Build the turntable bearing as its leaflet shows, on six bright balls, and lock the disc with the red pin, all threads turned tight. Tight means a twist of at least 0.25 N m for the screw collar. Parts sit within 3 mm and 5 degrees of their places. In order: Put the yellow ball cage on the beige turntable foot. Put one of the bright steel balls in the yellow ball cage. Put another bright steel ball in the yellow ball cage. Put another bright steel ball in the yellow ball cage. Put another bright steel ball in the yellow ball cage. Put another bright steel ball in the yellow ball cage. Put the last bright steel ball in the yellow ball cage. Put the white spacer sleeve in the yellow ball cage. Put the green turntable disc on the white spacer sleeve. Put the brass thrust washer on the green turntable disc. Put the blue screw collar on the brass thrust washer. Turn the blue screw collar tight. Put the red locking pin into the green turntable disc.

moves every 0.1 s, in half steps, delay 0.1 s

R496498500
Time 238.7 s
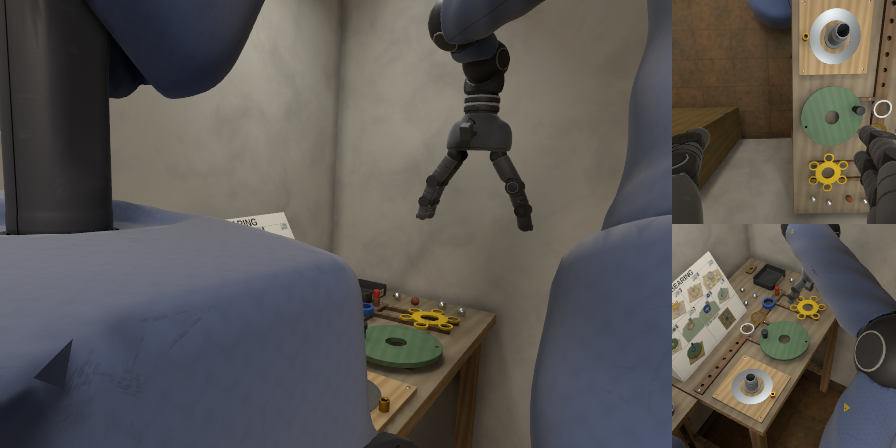C508 R559520454500600500420500560152t500408677i515590678m485590678e568430340

B501498503
B503493510
B507485519
B511478529
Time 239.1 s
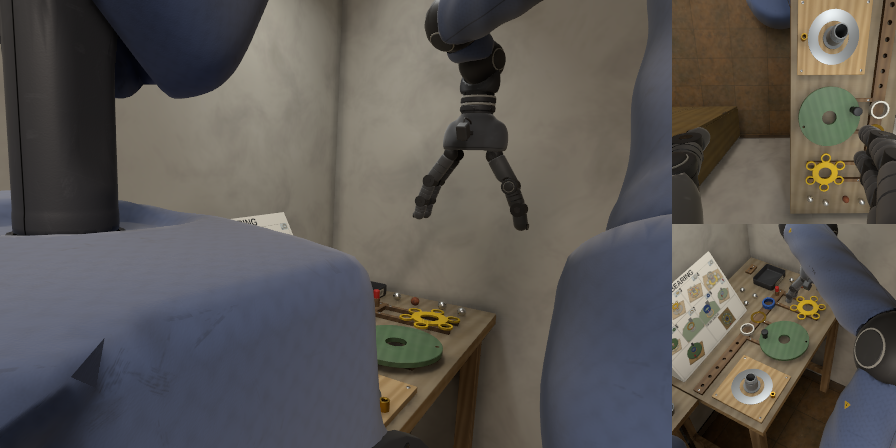C508 R557520457500600500418500557152t500408677i515590678m485590678e570431342

B514471539
R500498498 B518465547
B521459555
B523454562
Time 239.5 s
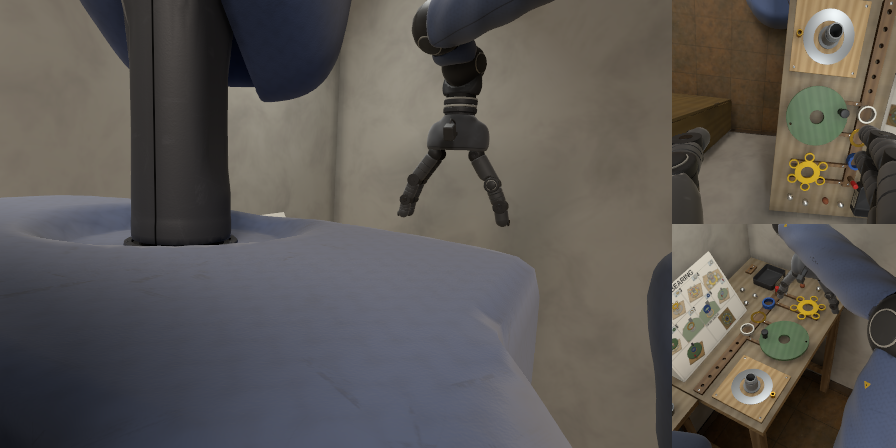C508 R548520468500600500410500543152t500408677i515590678m485590678e578431355

B526450569
B528447572
B530444575
B531443577
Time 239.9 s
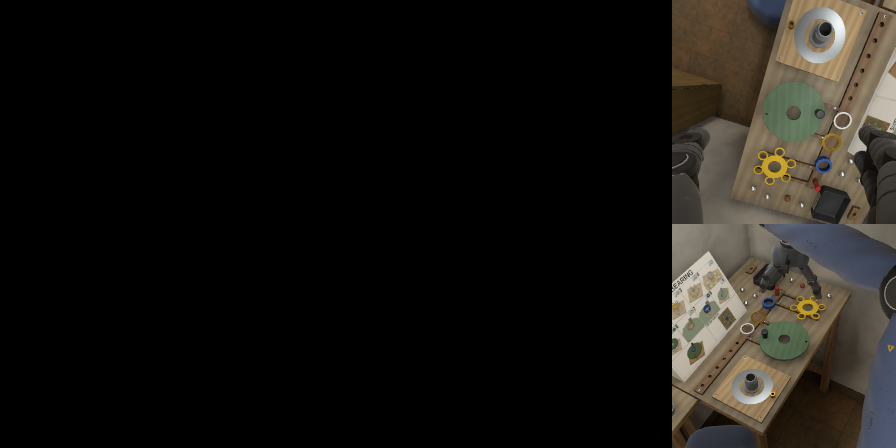C508 R535520479500600500403500525152t500408677i515590678m485590678e587431376

B531442579
B531442580
B531443578
B530445575
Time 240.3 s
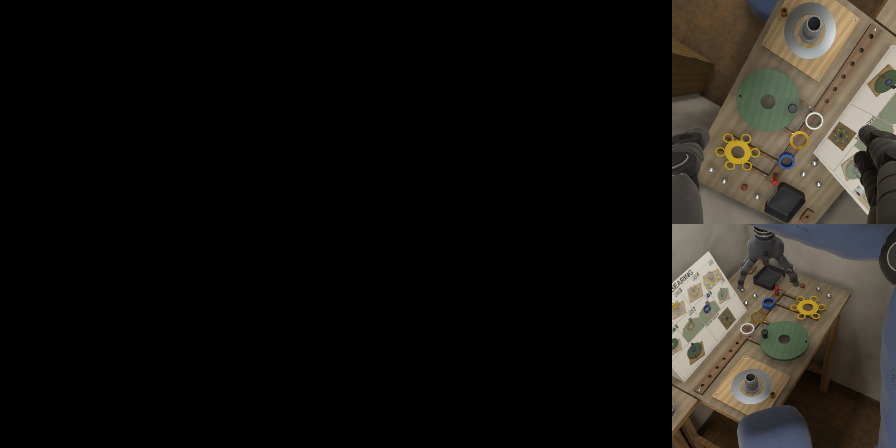C508 R516520488500600500400500501152t500408677i515590678m485590678e591431401

B528448571
B526451567
B523456560
B519462551
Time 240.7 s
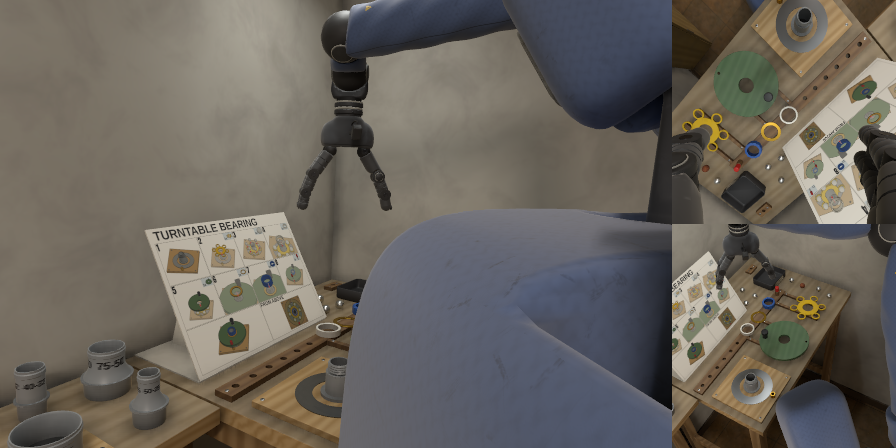C508 R498520493500600500402500480152t500408677i515590678m485590678e589430423

B516468543
B513473536
B510480527
B506488516
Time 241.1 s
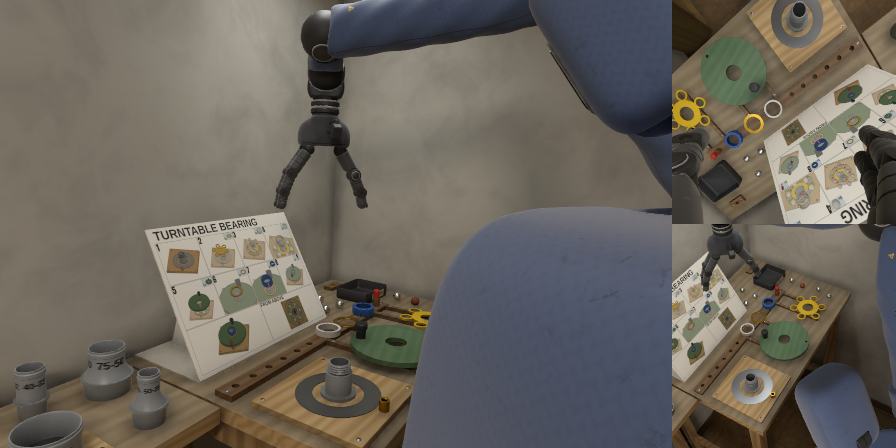C508 R488520494500600500405500469152t500408677i515590678m485590678e587430434

B503495506
hold
hold
hold
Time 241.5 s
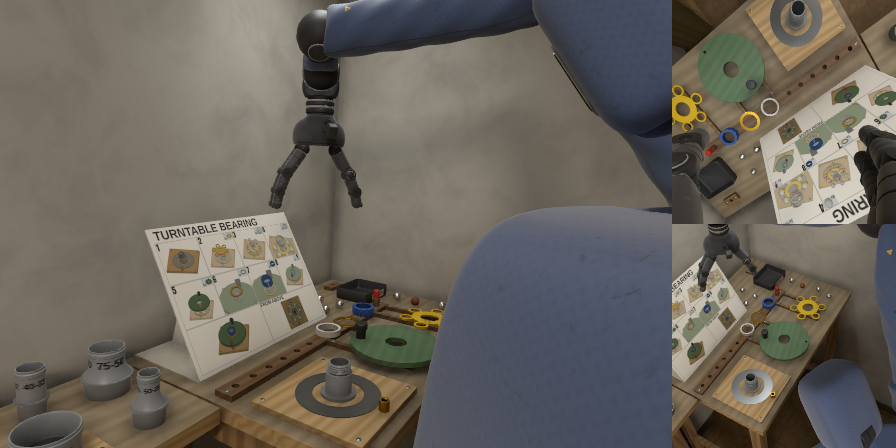C508 R487520494500600500405500468152t500408677i515590678m485590678e587430436

hold
R524514509500494500500
R551530522500486500500
R578542532500482500500
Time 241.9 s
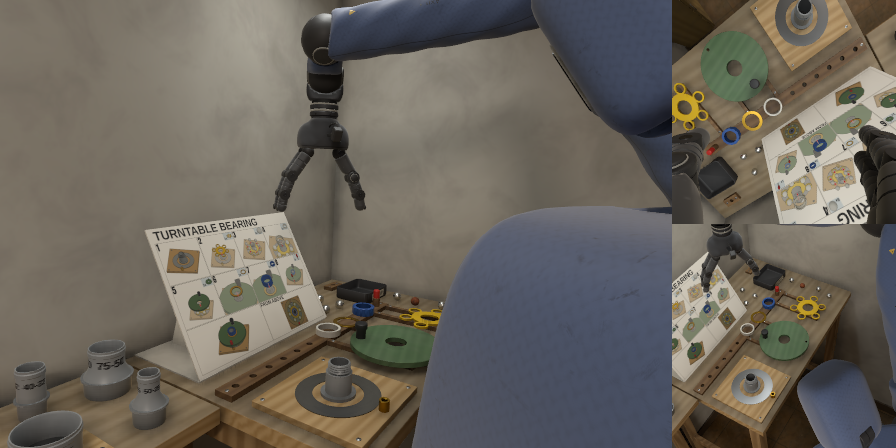C508 R495525498500600500408500462152t500408677i515590678m485590678e592431438

R590550538500478500500e572510531
R594554540500476500500e573512527
R592552540500478500500e576526538
R592552540500478500500e578538548
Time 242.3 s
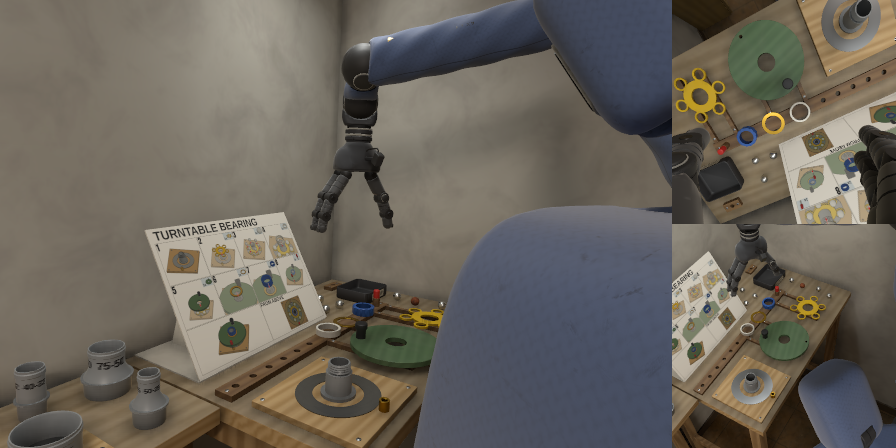C508 R516537507500600500416500446152t500408677i515590678m485590678e610434445

R592554542500476500500
R592554540502476500500e572540541
R594552538502478498500e572544539
R594554540500478498500e565536529
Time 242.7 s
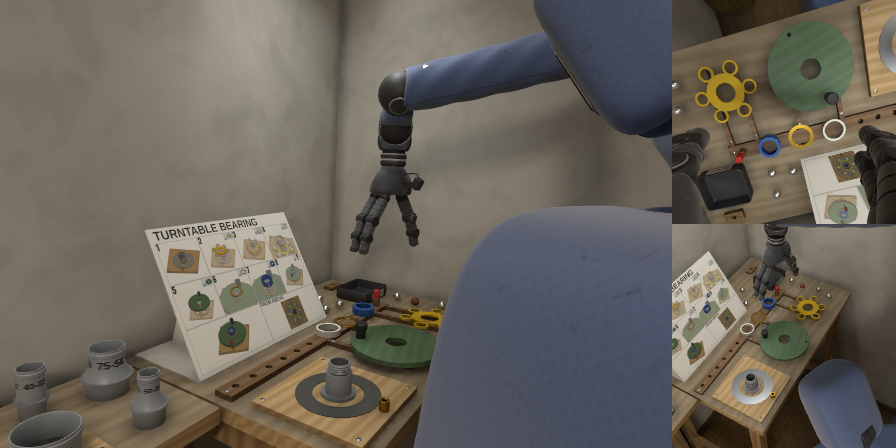C508 R535549516500600500426500433152t500408677i515590678m485590678e628443454

R592554540500476498500e565542529
R590552540502476500500e570550533
R592556542502478500500
R582554536502478500500e557548525
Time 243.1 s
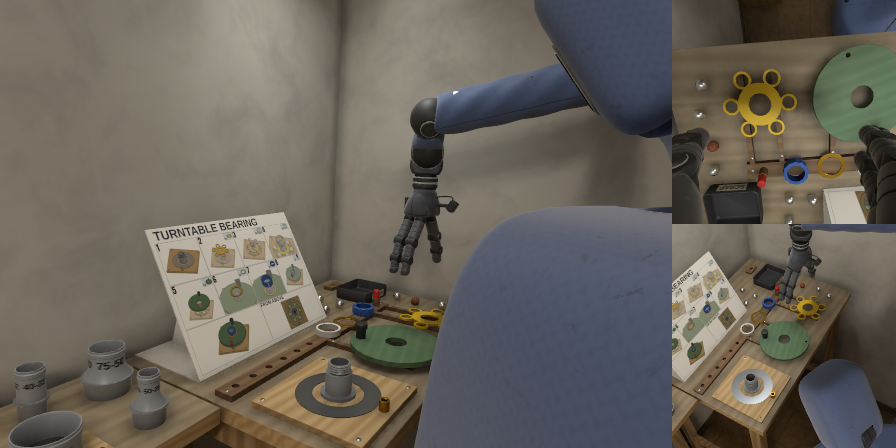C508 R558563527499600500441499419152t500408677i515590678m485590678e643451459

R567554529500480498500e549556530
R547554520500488498500
R526550509
R512544501
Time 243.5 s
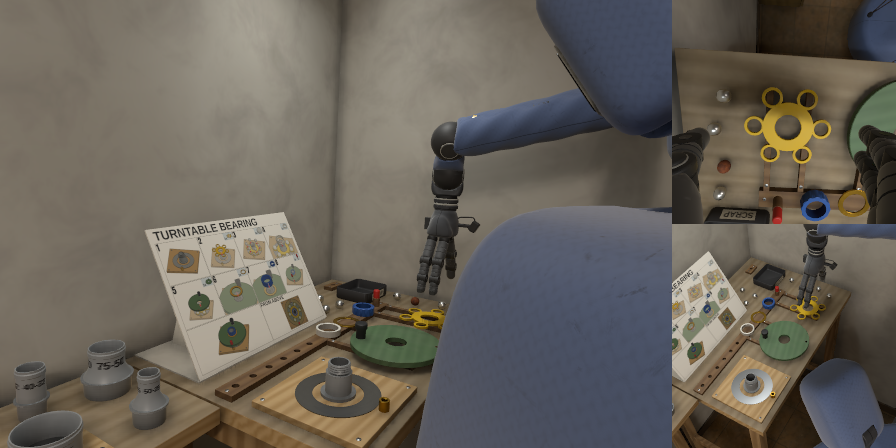C508 R567574531500600499447499415152t500408677i515590678m485590678e652461464

R504538500502500500500
R502522498
R500506498
hold
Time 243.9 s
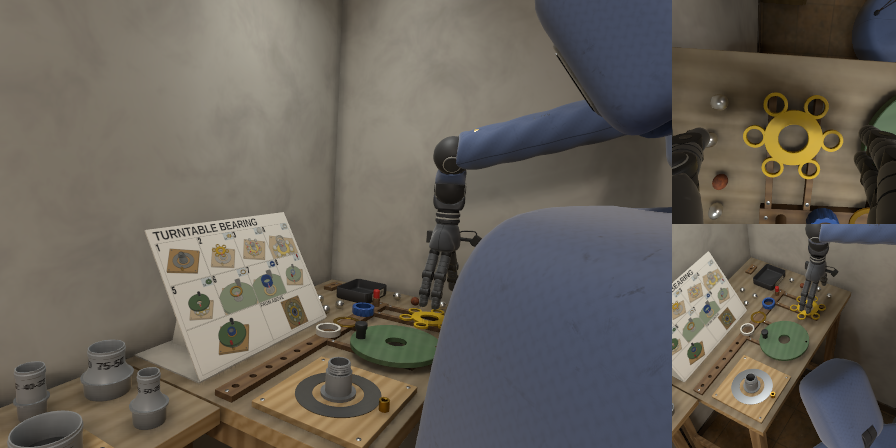C508 R568580531500600500447500415152t500408677i515590678m485590678e653464465

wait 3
R498494496
hold
hold
R498496496
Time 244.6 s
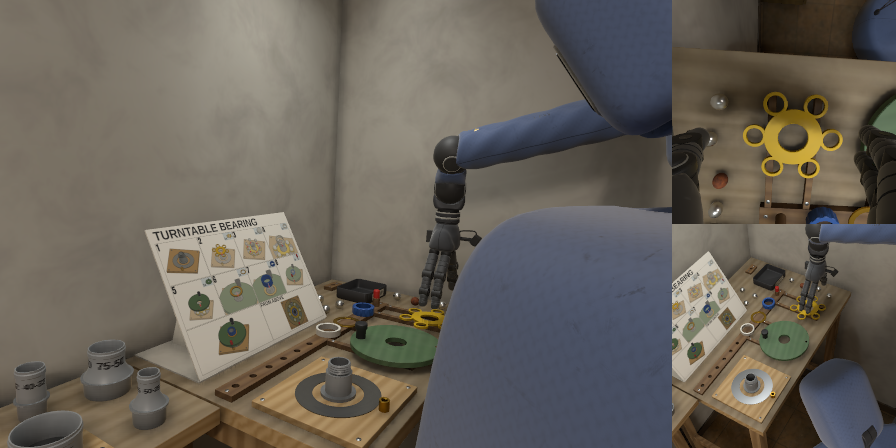C508 R568579531500600500447500415152t500408677i515590678m485590678e653464465

hold
hold
R482510497
R466526498e475530527
R466540498e482548535
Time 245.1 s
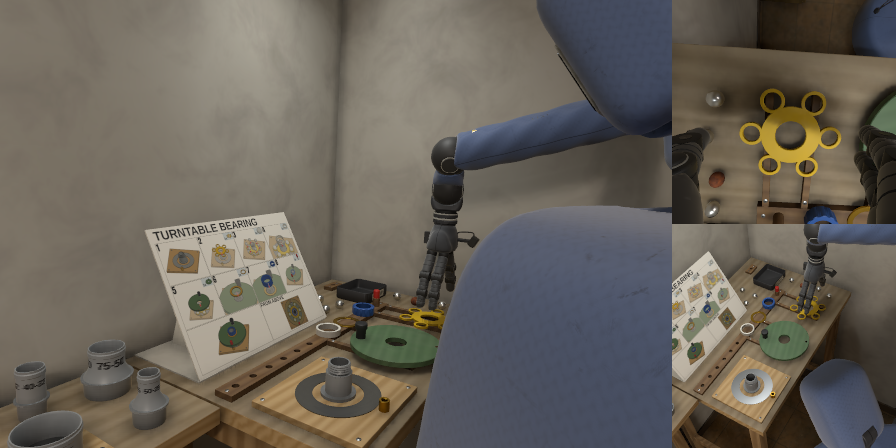C508 R564582531500600500447500415152t500408677i515590678m485590678e650466468

R478546497e492548532
R492542496500500500500
R498534496
R498526496
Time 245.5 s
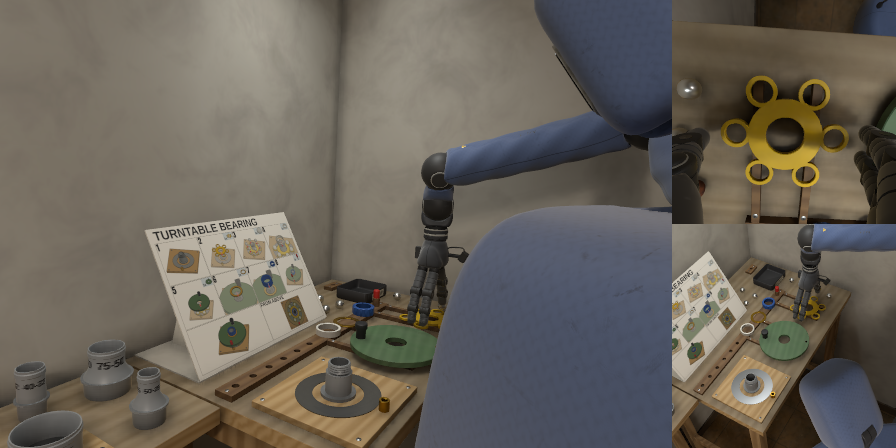C508 R561592531500600500447500415152t500408677i515590678m485590678e649473472

R498520498
R498510498
hold
hold
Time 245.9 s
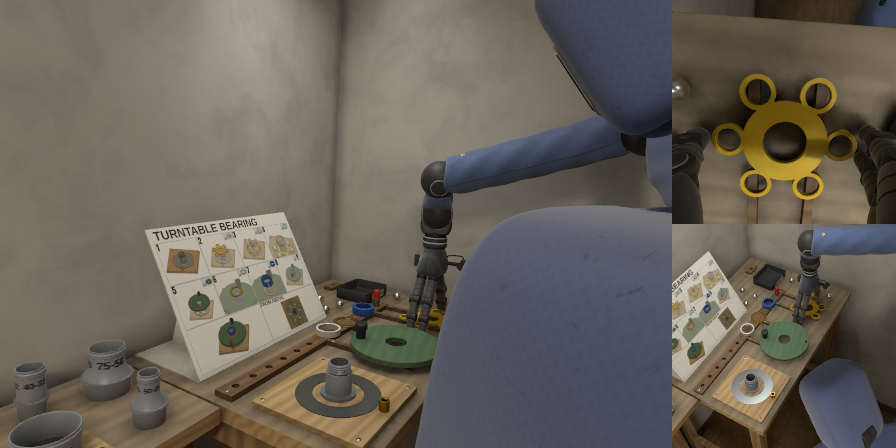C508 R561595531500600500447500415152t500408677i515590678m485590678e649475473

Rt500504500i500496500m500496500
Rt500505500i500495500m500495500
R500498498
Rt500504500i500496500m500496500
Rt500500499i500496500m500496500
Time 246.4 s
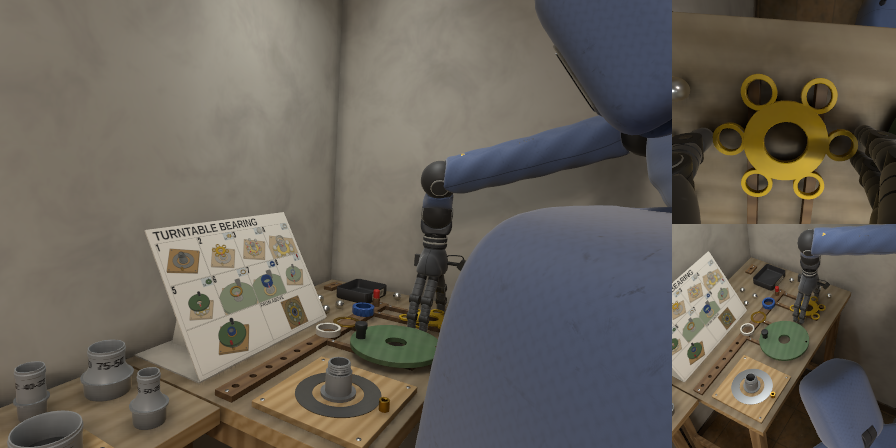C508 R561595531500600500447500415149t500413676i515585678m485585678e649475473

Rt500499500i500499500m500501500
Rt500504502i500498501m500498501
Rt500510504i500496502m500496502
Rt500512504i500492503m500492503
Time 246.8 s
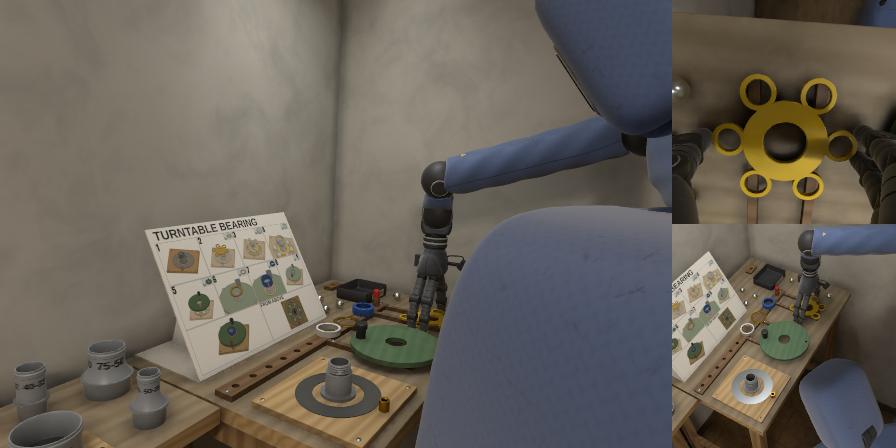C508 R561595531500600500447500415148t500414677i515584678m485584679e650475473

Rt500510503m500492502
Ri500491502m500491502
hold
Rm500492502
Rm500493502
R498494498
R498486498
R500462498
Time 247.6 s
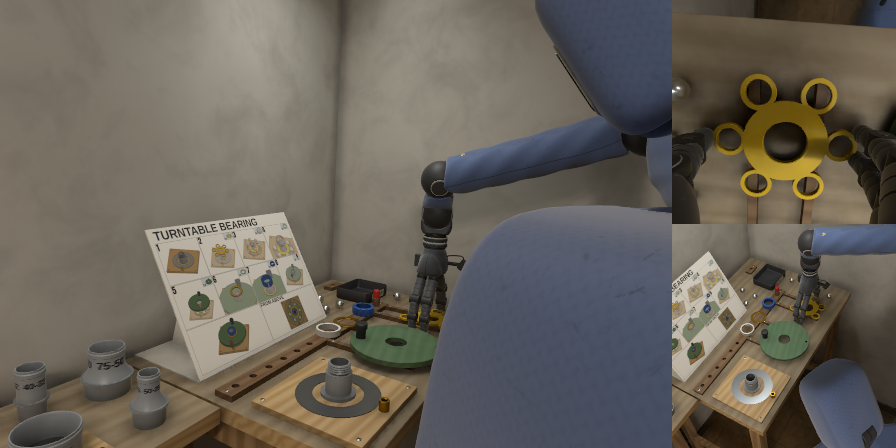C508 R561594531500600500447500415147t500414677i515583679m485583679e649475473

R498436494
R489420482e495462478
R478420467e489458476
R461440440e489470484
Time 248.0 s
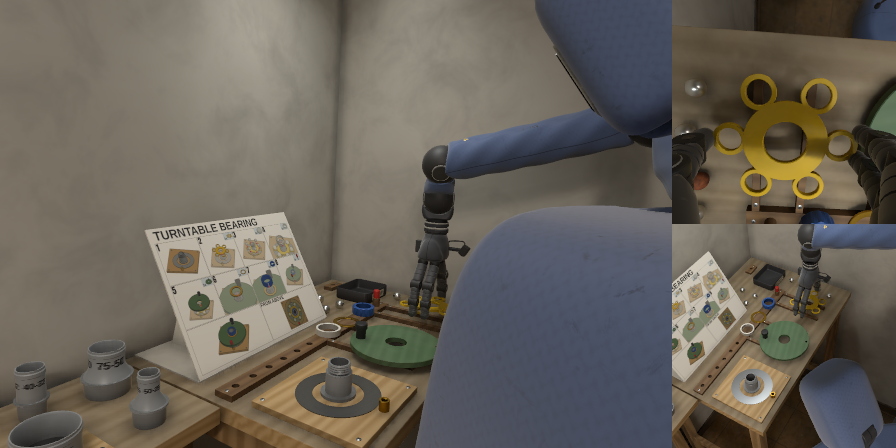C508 R560581528500600500447500415147t500414677i515583679m485583679e649467468

R446464414e488480491
R439484403e482488497
R435494397e476492501
R433498393e472494503
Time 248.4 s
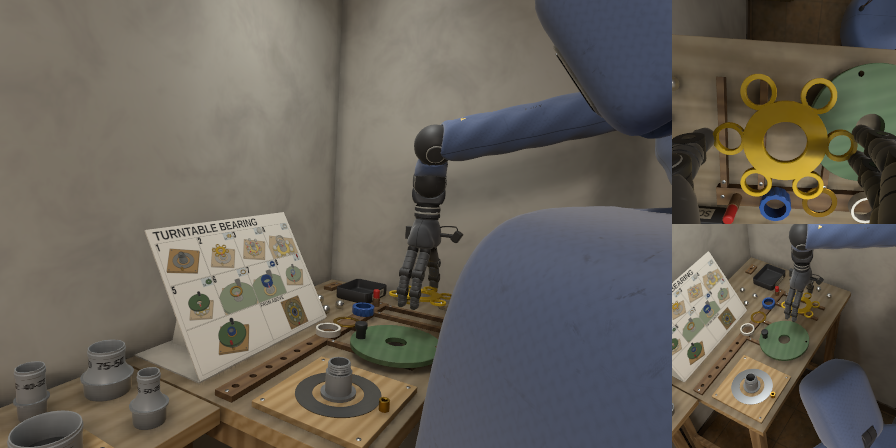C508 R548575510500600501447501415147t500414677i515583679m485583679e646462466

R433498391e468494504
R433496393e464494504
R433498393e456494506
R433498393e452496506
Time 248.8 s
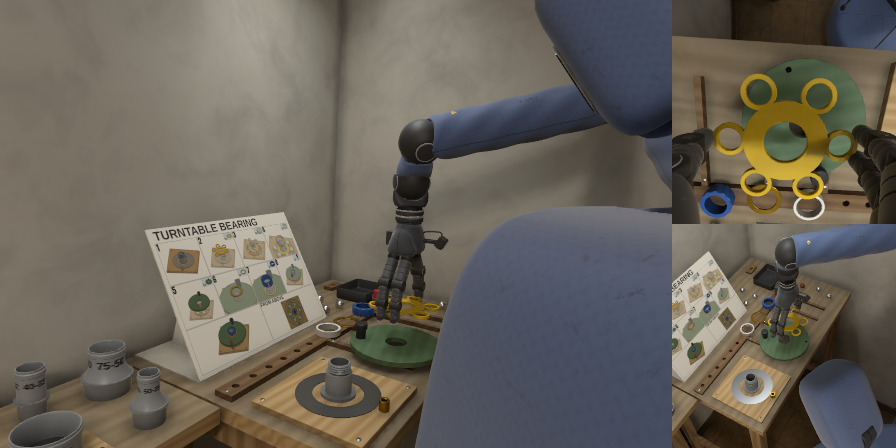C508 R532575484500600501447501415147t500414677i515583679m485583679e637459466

R433498393e446496505
R435498395e442494503
R433498395e438494501
R431498391e430496499
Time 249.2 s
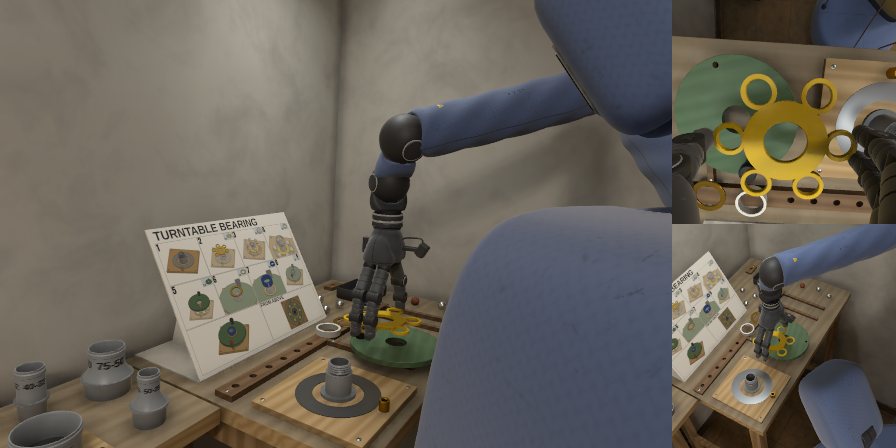C508 R518575461500600501447501415147t500414677i515583679m485583679e623456466

R433500391e426496497
R437498403
R446500412
R463510440
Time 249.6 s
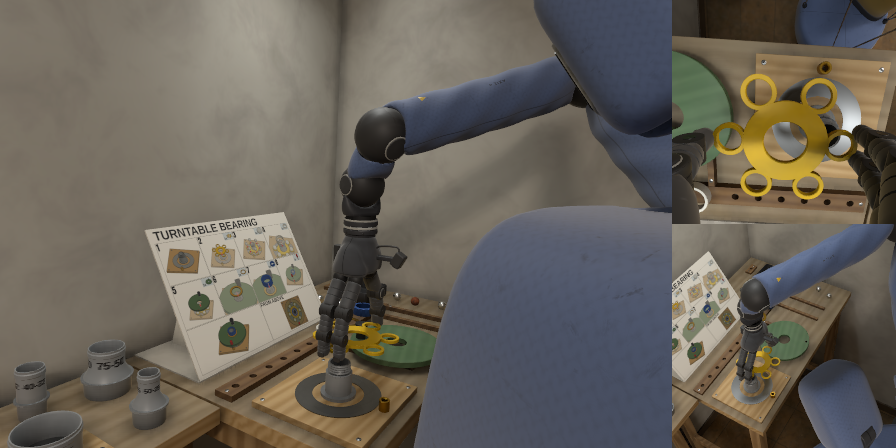C508 R506575441501600501447501415147t500414677i515583679m485583679e606454464

R478520467
R491514486
hold
hold
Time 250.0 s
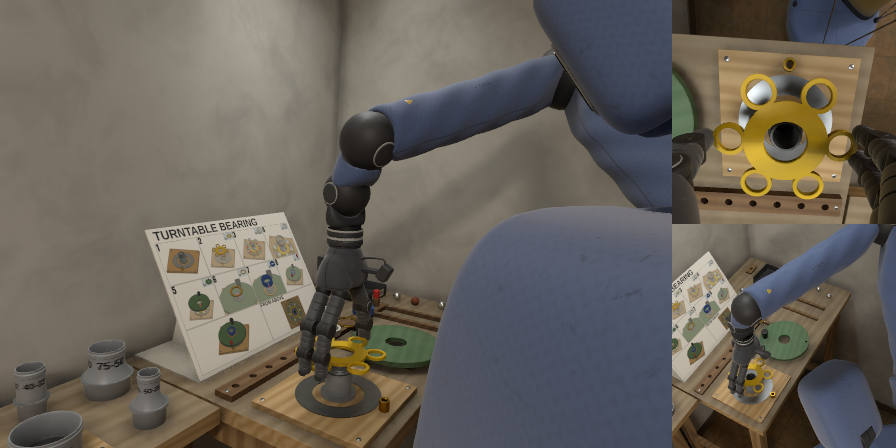C508 R502578435500600500447500415147t500414677i515583679m485583679e602456465

R498514496
R496532496e486516509
R496540498
R498538498
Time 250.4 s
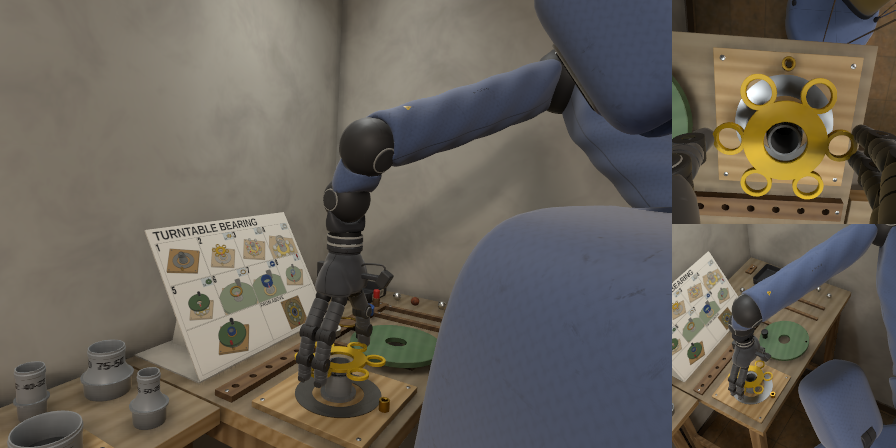C508 R502583435500600500447500415147t500414677i515583679m485583679e600459466

R500536498
R500536498
R500530498
R500524498t500507502i500494502m500494502
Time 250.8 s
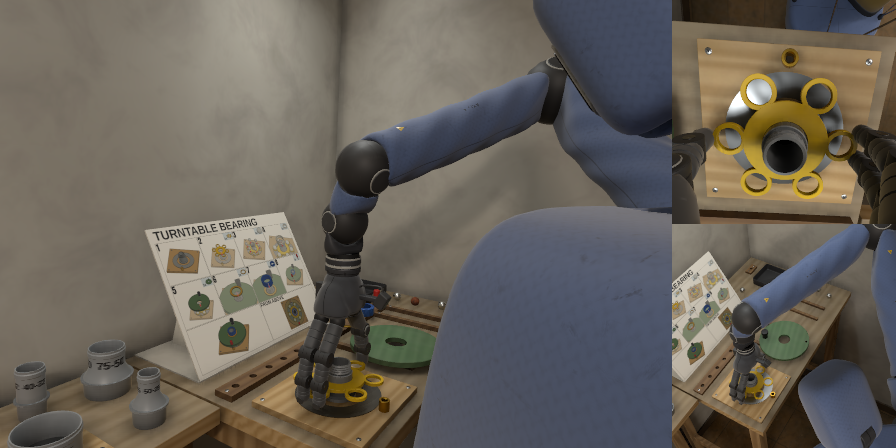C508 R502592435500600500447500415147t500414677i515583679m485583679e597464470

R500512498t500502501i500498501m500498501
R498502498t500499500i500501500m500501500
Rt500498500i500502500m500502500
Rt500497500i500503500m500503500
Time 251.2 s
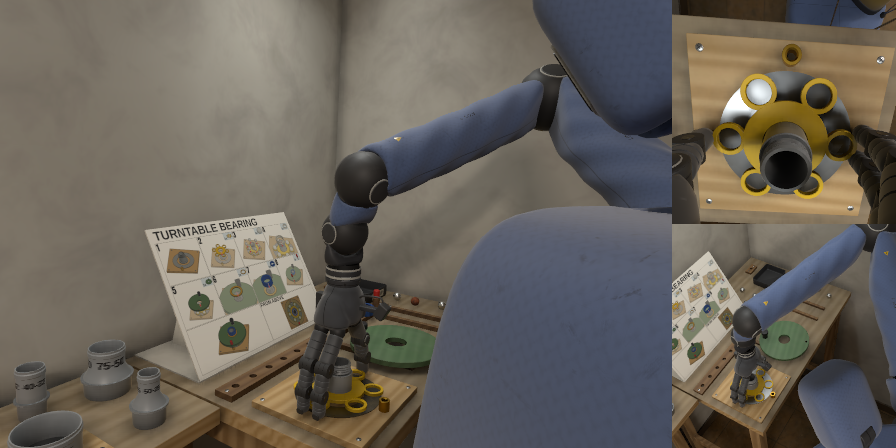C508 R502594435500600500447500415149t500412677i515584679m485584679e597465470

Rt500497500i500504500m500504500
hold
hold
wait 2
R500466496e511478487
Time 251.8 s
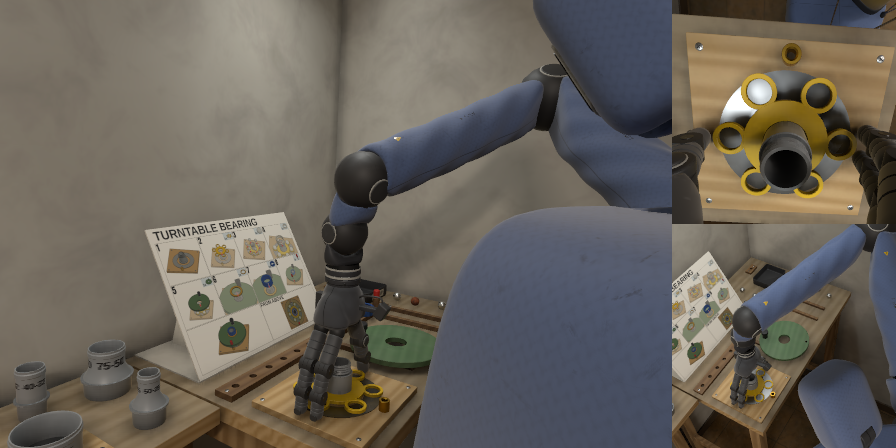C508 R502594435500600500447500415152t500409677i515589678m485589679e597465470

R500432498
R500412504i500501500m500501500
R503408518t500504500i500497500m500497500
R508418548500506498500t500511500i500489500m500489500e545464478
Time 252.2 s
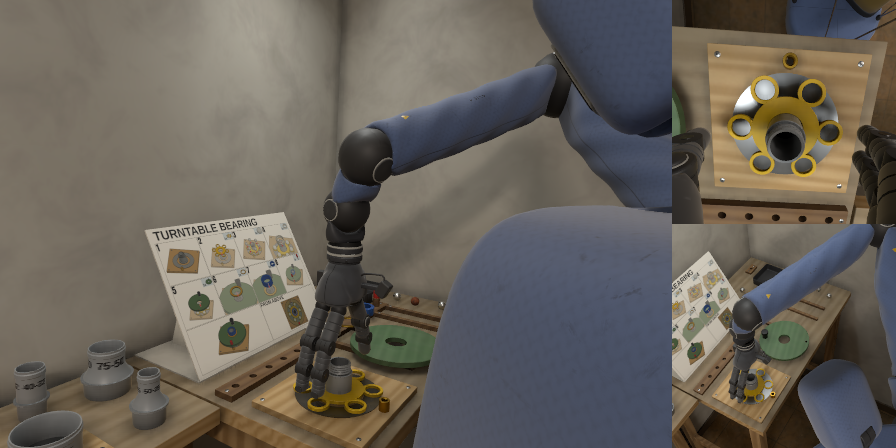C508 R502577437500600500447500415152t500410677i515589678m485588679e604456465

R514436575500514498500t500511499m500490499e545476484
R519462599500520500500t500510499i500490499m500491499e544496500
R524484617500524500500t500508499i500490499m500490499e541510510
R526496621502524498500t500507500i500489500m500489500e529516513
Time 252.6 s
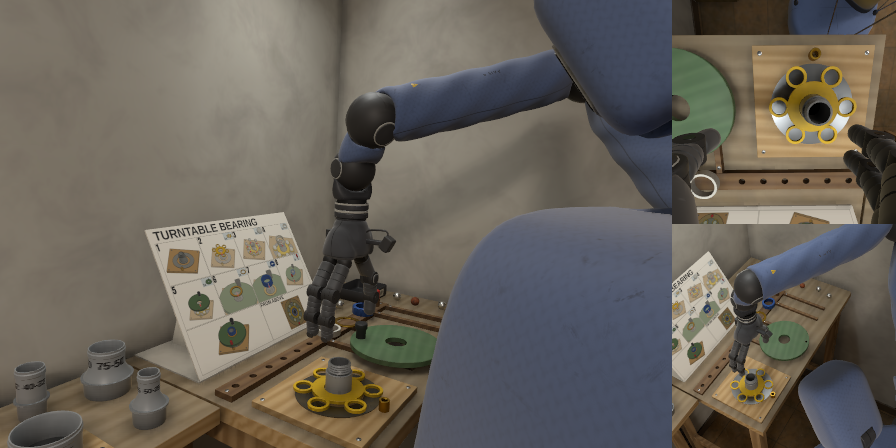C508 R506567459500600499436499423129t500423677i515574678m485575678e614454464

R522498621502522498500t500506500i500488500m500488500e521518513
R516498621502522500500t500506500i500488500m500488500e511518514
R512500626504524500500t500507500i500488500m500488500e499518514
R504500626504524498500t500508500i500488500m500488500e483520515
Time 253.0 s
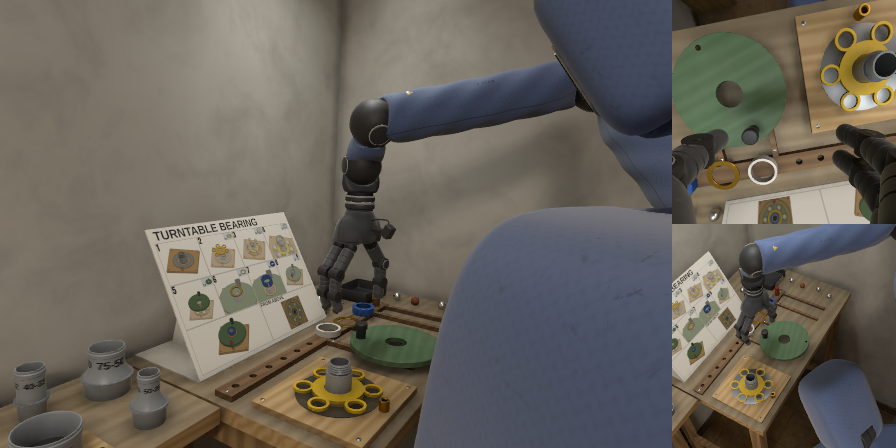C508 R510567483500600498425499434109t500430677i515561678m485562678e617457467

R494500624504522498500t500508500i500488500m500488500e467522516
R484500625504522500500t500509500i500488500m500488500e453522514
R478500623504524500500t500509500i500488500m500488500e441524513
R470500622504524500500t500509500i500488500m500488500e423530514
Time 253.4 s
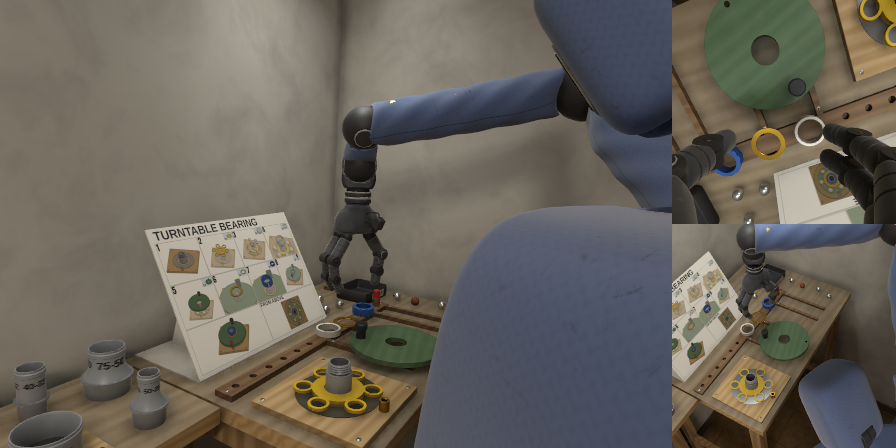C508 R509567511500600498415499448085t500440677i515547678m485548678e608462470

R462500620504522500500t500509500i500488500m500488500e406536512
R453500616504522498500t500511500i500488500m500488500e390542507
R451500612504522500500t500512500i500488500m500488500e376550506
R455504600504520500500t500512500i500495500m500495500e378556500
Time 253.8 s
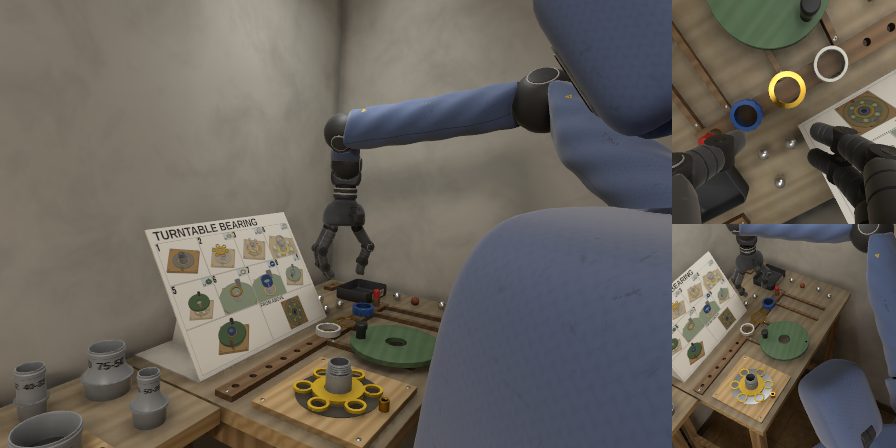C508 R500567538500600498407499464059t500452677i515533678m485534678e585470471

R460508588504518500500t500512500i500495500m500495500e373560492
R464512578506518498500t500512500i500497500m500497500e373564486
R467526564506514498500t500504500i500499500m500499500e389574489
R472540549504510500500t500503499i500496499m500495499e418570494
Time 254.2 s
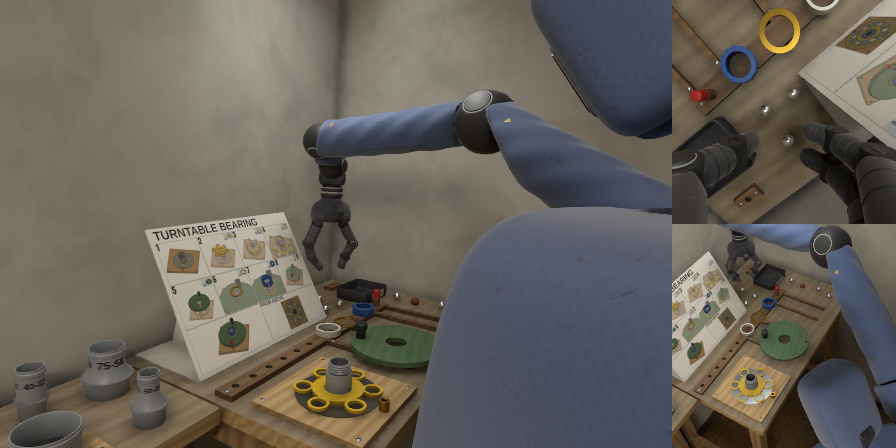C508 R492571559500600499402500478037t500467677i515527678m485527678e560483468

R482552533t500505500i500499500m500499500e450560502
R489554517t500504499i500498499m500498499
R494554504504500500500t500501500i500501500m500501500
R496542498t500501500i500499500m500499500
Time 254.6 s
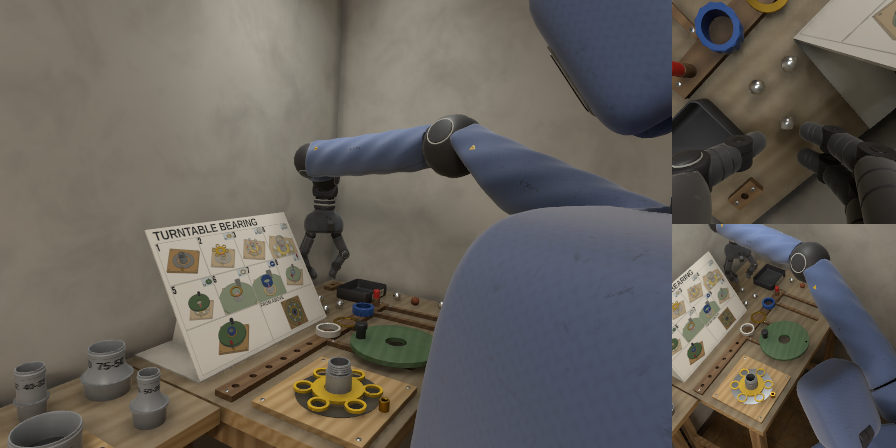C508 R489581565500600499402500480032t500471676i515525678m485525678e554492470

R498520496t500504499i500497499m500497499
Rt500500501i500501500m500501500
Rt500503500i500498500m500498500
Rt500500501i500502501m500502501
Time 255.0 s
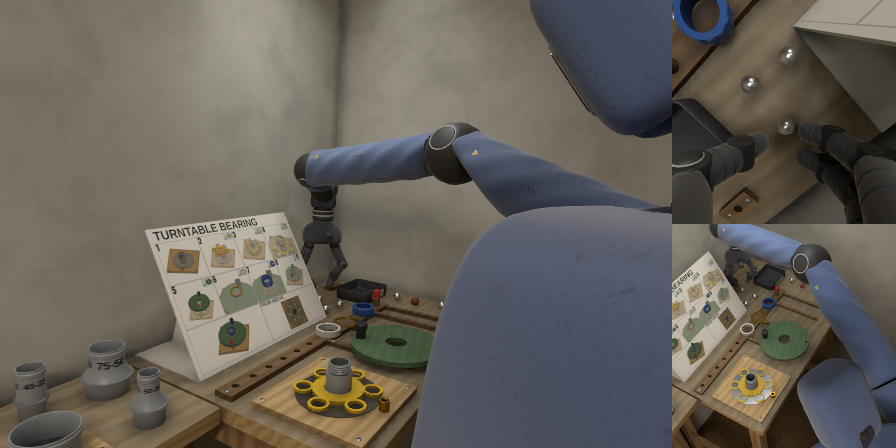C508 R489585565500600500402500480030t500472676i515524677m485524677e555493471

hold
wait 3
R502498494
hold
hold
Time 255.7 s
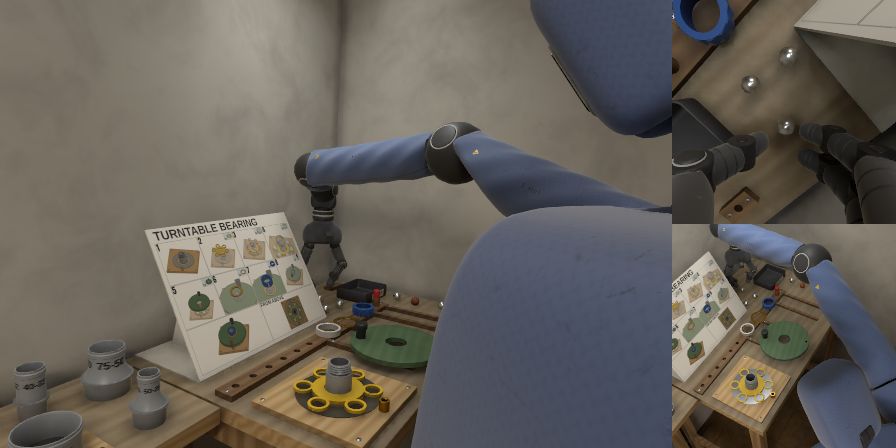C508 R489585565500600500402500480031t500472677i515526678m485526678e556492471

hold
R500518492
R499534488
R502536492
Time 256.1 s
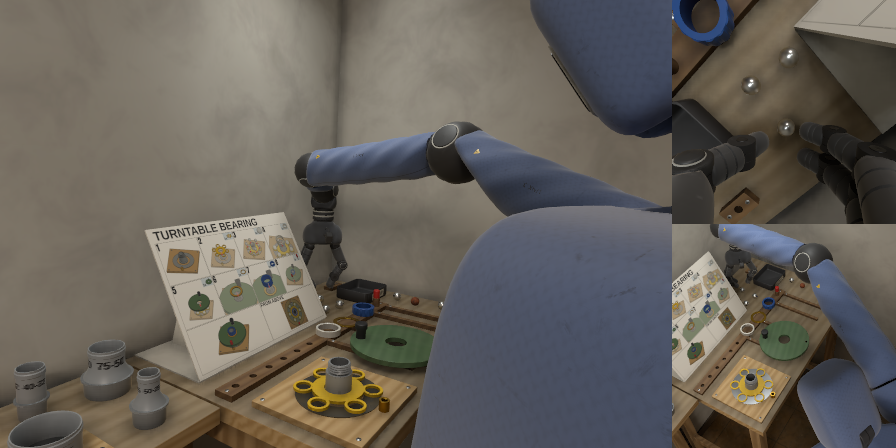C508 R489588564500600500402500480031t500472677i515526678m485526678e558494472

R502526496
R500520496
R500518496
R500510496
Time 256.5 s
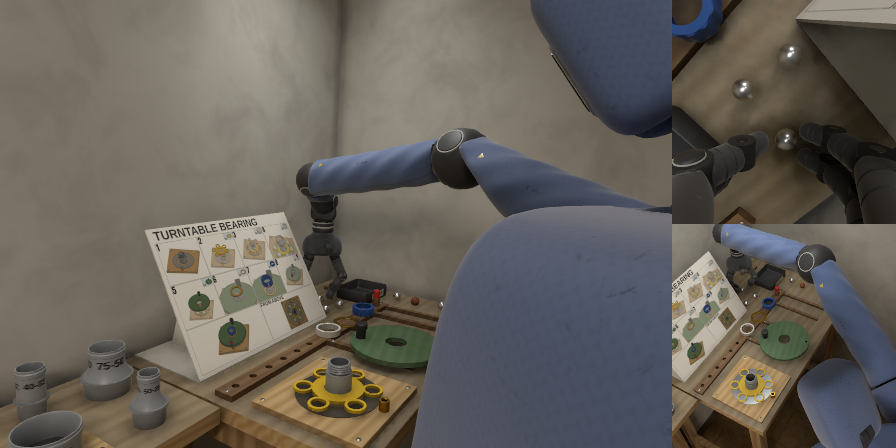C508 R489595564500600500402500480031t500472677i515526678m485526678e559496474

hold
hold
Rt500505500i500496500m500496500
Ri500495500m500495500
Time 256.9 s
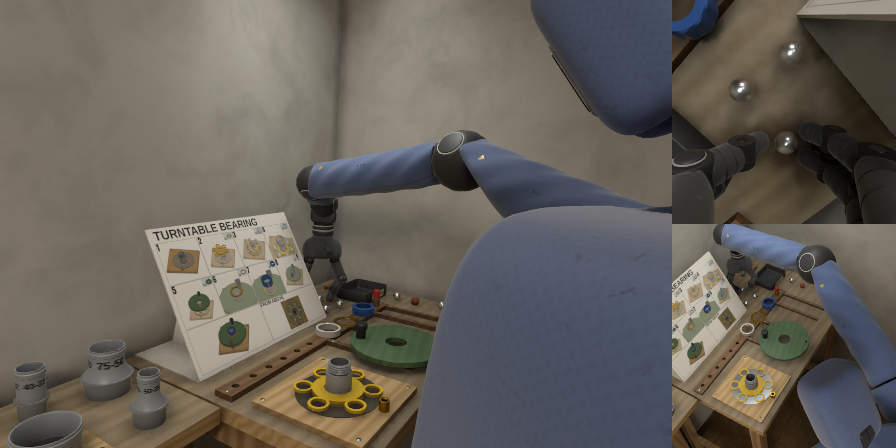C508 R489596564500600500402500480029t500473677i515525678m485525678e560496474

R500498496t500506500i500495500m500495500
Rt500506500i500495500m500495500
Rt500505500i500495500m500495500
Rt500505500i500495500m500495500
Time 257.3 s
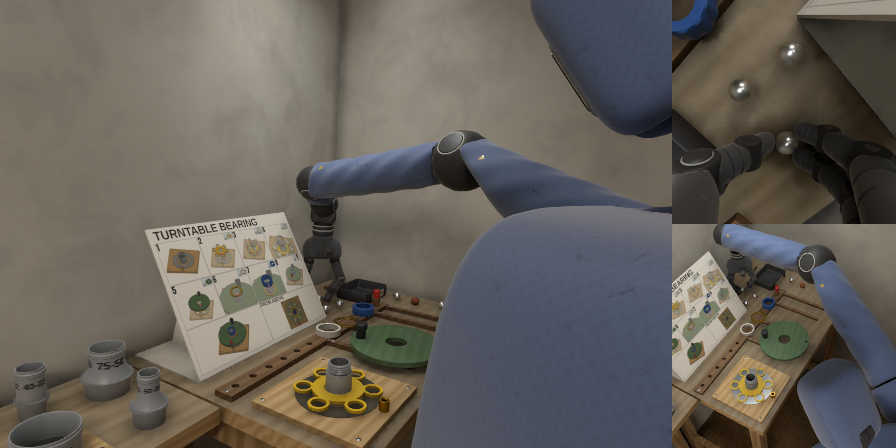C508 R489596564500600500402500480017t500480677i515519678m485520678e560496474

Rt500501500i500499500m500499500
Rt500505498i500497499m500497499
Rt500509496i500495497m500494497
Rt500511495i500493497m500492497
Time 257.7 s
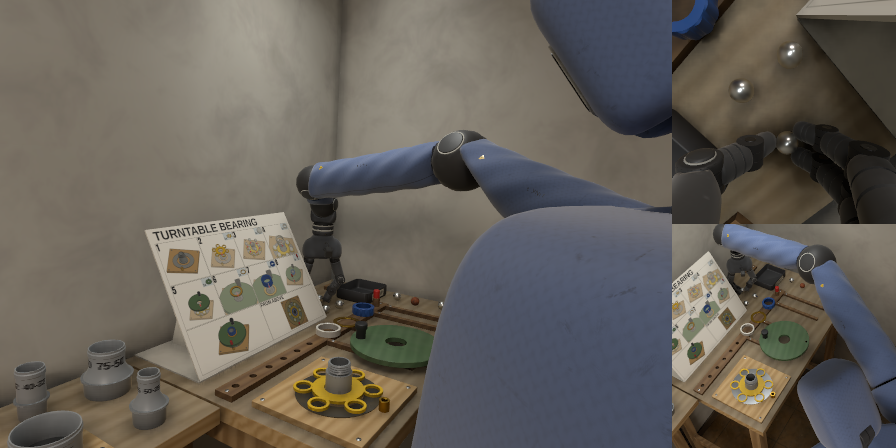C508 R489596564500600500402500480014t500482677i515518678m485518678e560496474

Rt500510496
Ri500493497m500492497
Ri500492498
hold
